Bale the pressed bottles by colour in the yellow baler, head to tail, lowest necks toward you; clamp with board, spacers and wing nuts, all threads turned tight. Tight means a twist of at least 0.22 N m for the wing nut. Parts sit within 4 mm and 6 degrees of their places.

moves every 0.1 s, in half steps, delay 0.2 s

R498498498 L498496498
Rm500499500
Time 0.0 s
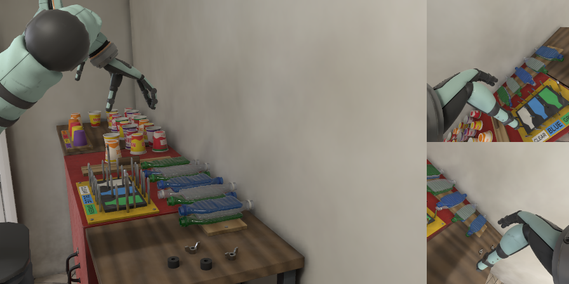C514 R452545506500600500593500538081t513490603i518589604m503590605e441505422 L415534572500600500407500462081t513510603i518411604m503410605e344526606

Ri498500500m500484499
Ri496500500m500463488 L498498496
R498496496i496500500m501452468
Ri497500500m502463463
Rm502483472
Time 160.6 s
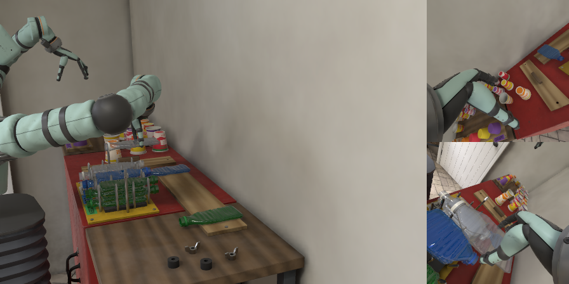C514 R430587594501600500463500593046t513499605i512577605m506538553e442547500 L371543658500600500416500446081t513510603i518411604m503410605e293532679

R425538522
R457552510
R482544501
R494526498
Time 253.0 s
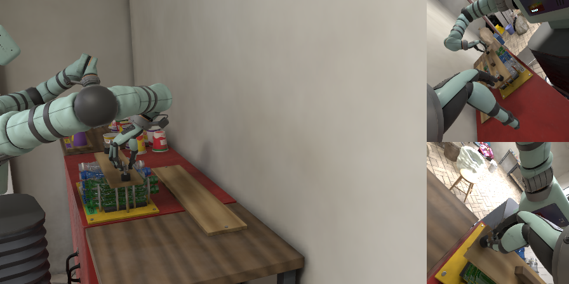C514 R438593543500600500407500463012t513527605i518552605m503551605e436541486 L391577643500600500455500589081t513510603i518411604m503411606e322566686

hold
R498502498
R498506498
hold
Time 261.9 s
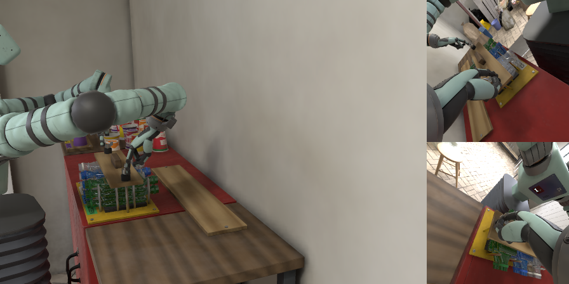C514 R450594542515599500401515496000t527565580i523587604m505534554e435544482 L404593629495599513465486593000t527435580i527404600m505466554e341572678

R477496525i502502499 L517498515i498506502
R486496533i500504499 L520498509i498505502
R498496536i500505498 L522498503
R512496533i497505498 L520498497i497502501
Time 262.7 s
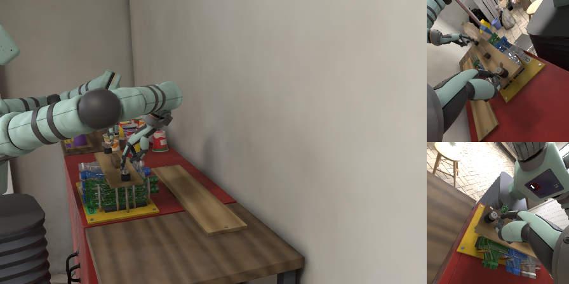C514 R452594552514599500401514495000t527565580i525597600m505534554e438543490 L412594629495599513465486593000t527435580i525413604m505466554e347572675

R521498477i498495502 L495496474i498498499
R512498473i500497501 L491498475
R502498468i501496501 L485498477i500496499
R490498467i501496501 L479496483i501495498
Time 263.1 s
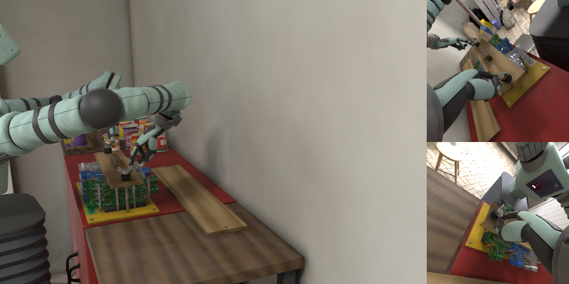C514 R456594548514599500401514496000t527565580i522595601m505534554e437543489 L412594624495599513465486593000t527435580i522414604m505466554e349573673

R479498473 L475496489i501494498
R471496482i502497501 L472496494i502495498
R464496492i502497501 L472496502i502494497
R464496504i503499501 L473498509i503496498
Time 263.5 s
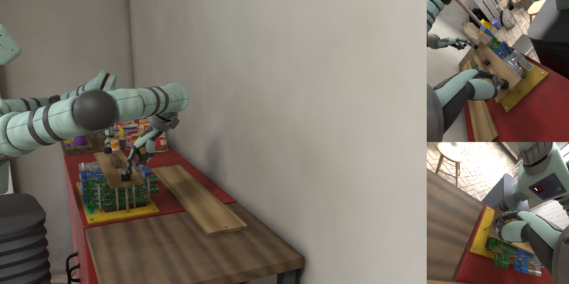C514 R452594542515599500401515496000t527565580i522588603m505534554e435543483 L407594622495599513465486593000t527435580i521407602m505466554e346573675

R469496516i503502500 L477498515
R477498527 L483498521i503499499
R486498533i500504499 L489498525i504500500
R500496536i500505499 L496498528
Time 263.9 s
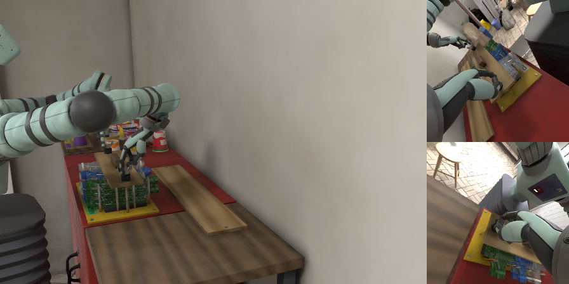C514 R447594544515599500401515496000t527565580i527587603m505534554e435543483 L404594624495599513465486593000t527435580i523402599m505466554e342573678

R512496533i498505499 L502498528i503503502
R521496525i497503499 L509498525i501505502
R527498515i496503499 L515500519i500506503
R530498502i497500500 L519500511i498506503
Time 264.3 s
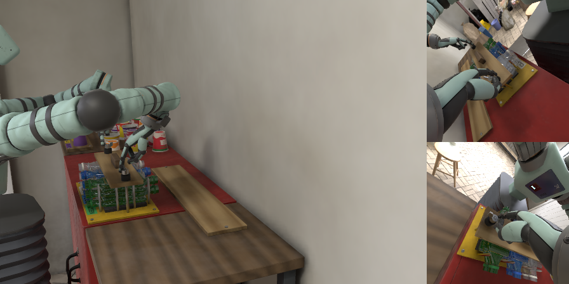C514 R449594551514599500401514495000t527565580i527596601m505534554e438543489 L404594630495599513465486593000t527435580i528400598m505466554e341573678

R529498490i497499501 L522498505i498506503
R521498479i498497502 L522498499i497506503
R514498471i499495502 L522498493i496507503
R502498468 L519498485i496505502
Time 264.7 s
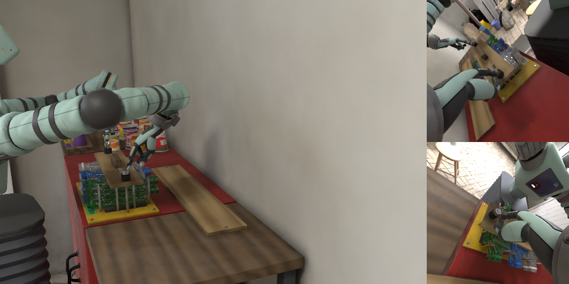C514 R455594549514599500401514496000t527565580i523599600m505534554e438543490 L409594631495599513466486593000t527435580i528407601m505466554e344573677

R490498467i501495501 L513498479
R477498473 L507498476i496500500
R469498482i502497500 L501496474i496499500
R466498494i502499500 L495496476
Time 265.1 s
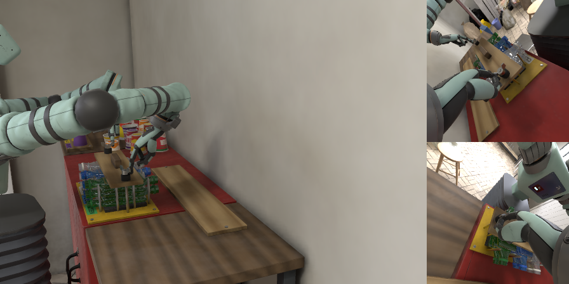C514 R453594543515599500401515496000t527565580i521590602m505534554e436543484 L413594627495599513466486593000t527435580i524414604m505466554e348572674

R468498506i503501499 L489496477
R471496516i503504499 L483496479i500496499
R477496527 L477498485i501495498
R486496533i500506498 L472498492i501494498
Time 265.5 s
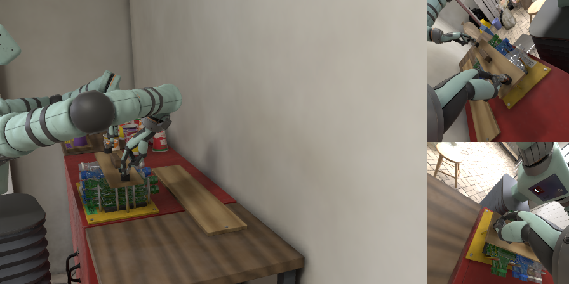C514 R448595543515599500401515496000t527565580i526586603m505534554e435543482 L411594623495599513465486593000t527435580i521415604m505466554e349572674

R498496536i499504499 L472498500i501494498
R510496531 L474498507i502494498
R521498521 L477498513i504495498
R519498511i497499501 L483498513
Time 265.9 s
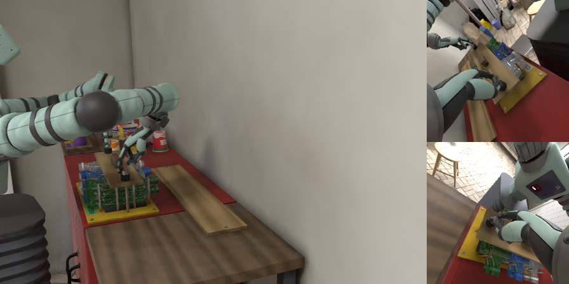C514 R449595550514599500401514495000t527565580i528595600m505534554e437544487 L406594622495599513465486593000t527435580i521406601m505466554e345572676

R510496505i497498501
Ri496497501 Li503501500
R498498500i497496502 Li503502501
R498498500i498496502
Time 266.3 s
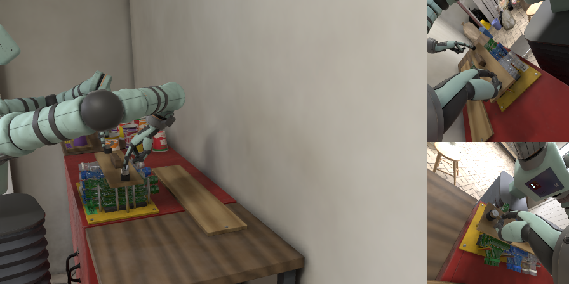C514 R451595551514599500401514496000t527565580i525596600m505534554e438544490 L404594624495599513465486593000t527435580i524403600m505466554e343572677

Ri499496502 Li502503501
Ri500495502
Ri500495502 Li501504502
Li501504502
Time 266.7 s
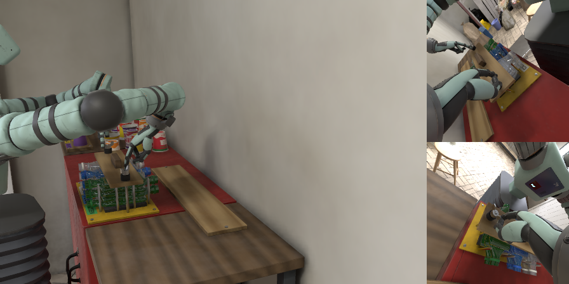C514 R451595551515599500401514496000t527565580i523593602m505534554e438544490 L404594624495599513465486593000t527435580i526404600m505466554e343572677

Ri500496501 Li500505502
Li500506502
R508498498i501497501 L493498510i499505502e498508502
R518498495e501494510 L489498521i499505502e490508505
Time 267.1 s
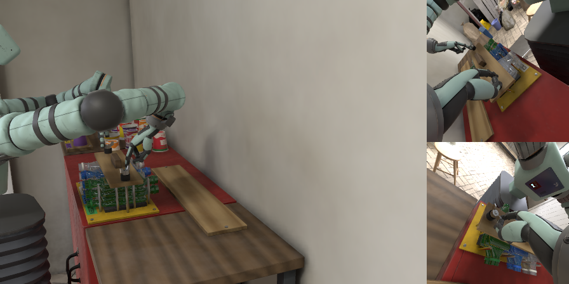C514 R451595551515599500401515496000t527565580i523591602m505534554e438544490 L404594624495599513465486593000t527435580i525407601m505466554e343572677

R521496489i501498501 L492498528
R517496483 L502498528
R507498474i501499500 L511498523i499504501
R500498470 L519498517i498503501
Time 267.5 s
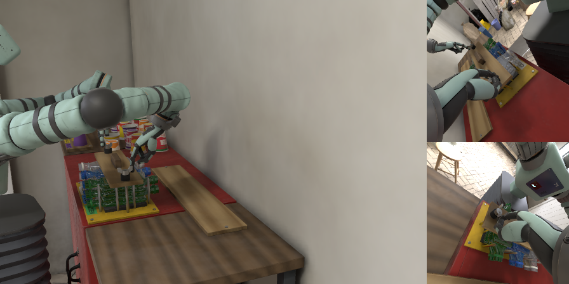C514 R456595548514599500401514496000t527565580i523590603m505534554e438543490 L404594630495599513465486593000t527435580i526409602m505466554e341573678

R492498471i502501499 L526498507
R481498477 L526498499
R475498483 L525496491i498500500
R470498490i502503499 L521496481i498498500
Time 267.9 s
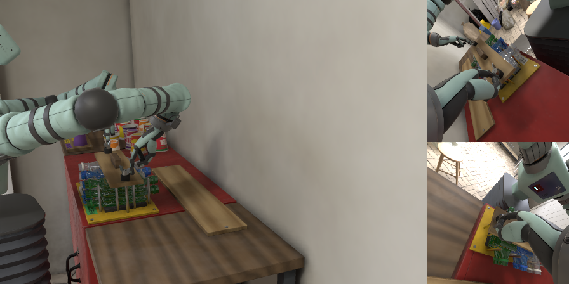C514 R454595543515599500401515496000t527565580i524589603m505534554e436543484 L410594631495599513466486593000t527435580i525412603m505466554e344573677

R470498500 L511498475i498498499
R470496508i502504499 L502498470i498497499
R475496517i501505499 L494496472
R483496525 L485496473
